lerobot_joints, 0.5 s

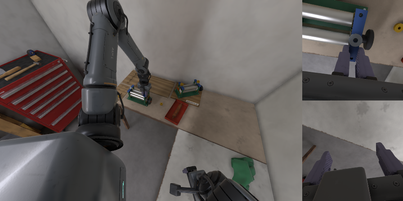R joints 135 0 -119 122 -43 25 -149, 319 24 243, 0 0 -100, 0 -100 0, 94. L joints -9 129 -58 113 -17 17 -17, 201 626 124, 0 -1 -100, 84 -54 0, 17. Torso joints 643. Base. Head 82 52. Camera 171 74 753, 9 61 -79, 99 -14 0
{"right_j1.pos": 135.0, "right_j2.pos": -0.4, "right_j3.pos": -119.1, "right_j4.pos": 121.7, "right_j5.pos": -42.7, "right_j6.pos": 24.7, "right_j7.pos": -149.3, "right_grip.pos": 100, "left_j1.pos": -9.4, "left_j2.pos": 129.3, "left_j3.pos": -57.5, "left_j4.pos": 113.3, "left_j5.pos": -16.6, "left_j6.pos": 16.9, "left_j7.pos": -17.0, "left_grip.pos": 18, "t1.pos": 643.2, "forward.pos": 0.0, "left.pos": 0.0, "turn_left.pos": 0.0, "pan.pos": 81.7, "tilt.pos": 52.2}

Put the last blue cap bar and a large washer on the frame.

{"right_j1.pos": 135.0, "right_j2.pos": -0.4, "right_j3.pos": -119.1, "right_j4.pos": 121.7, "right_j5.pos": -42.7, "right_j6.pos": 24.7, "right_j7.pos": -149.3, "right_grip.pos": 100, "left_j1.pos": -10.2, "left_j2.pos": 127.5, "left_j3.pos": -56.9, "left_j4.pos": 112.4, "left_j5.pos": -16.8, "left_j6.pos": 15.7, "left_j7.pos": -17.3, "left_grip.pos": 0, "t1.pos": 643.3, "forward.pos": 0.0, "left.pos": 0.0, "turn_left.pos": 0.0, "pan.pos": 81.6, "tilt.pos": 52.2}
